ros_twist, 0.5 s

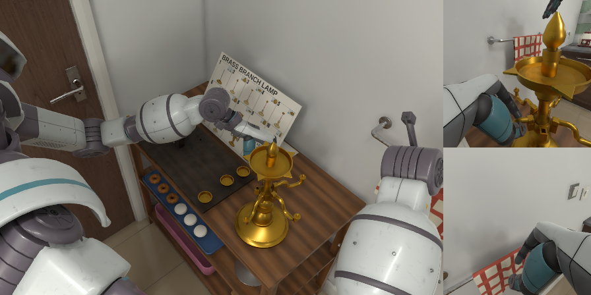R 766 -504 442, 45 37 -81, 64 -76 0, 11, tips 21 36 153, 23 81 155, 8 54 92. L 641 -138 208, -21 -47 -86, -83 55 -9, 1, tips 24 -43 153, 26 -72 155, 9 -56 79. Base. Camera 61 -608 1117, 44 51 -74, 76 -65 0

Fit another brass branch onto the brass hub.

right_twist: {linear: {x: 0.000, y: 0.000, z: 0.000}, angular: {x: 0.00, y: 0.00, z: 0.00}}
right_gripper: {position: 0.011}
right_thumb: {thumb_x: 0.000, thumb_y: 0.000, thumb_z: 0.000}
right_index: {index_x: 0.000, index_y: 0.000, index_z: 0.000}
right_middle: {middle_x: 0.000, middle_y: 0.000, middle_z: 0.000}
left_twist: {linear: {x: 0.000, y: 0.000, z: 0.000}, angular: {x: 0.00, y: 0.00, z: 0.00}}
left_gripper: {position: 0.011}
left_thumb: {thumb_x: -0.005, thumb_y: 0.015, thumb_z: 0.000}
left_index: {index_x: -0.006, index_y: -0.017, index_z: 0.000}
left_middle: {middle_x: 0.000, middle_y: 0.004, middle_z: 0.018}
cmd_vel: {linear: {x: 0.000, y: 0.000}, angular: {z: 0.000}}
